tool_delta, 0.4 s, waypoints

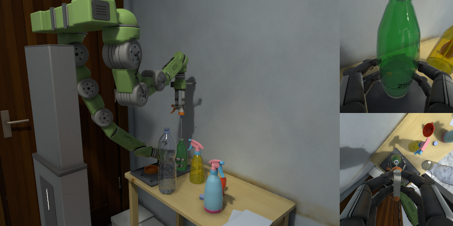R 57 285 1468, 1 100 0, -6 0 -100, 9, tips 19 -10 146, 18 15 146, -18 13 145, -18 -12 145. L 63 617 1469, 95 29 8, 9 0 -100, 68, tips 18 43 146, 18 -40 146, -18 -41 144, -18 44 146. Base. Camera 681, 0 22 98, 100 1 0

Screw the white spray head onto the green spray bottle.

R500498550499500500491t499528483i499462477m500465478r500535478 L500500500500500500485t500477496i500531492m500532492r500464492 B500500500
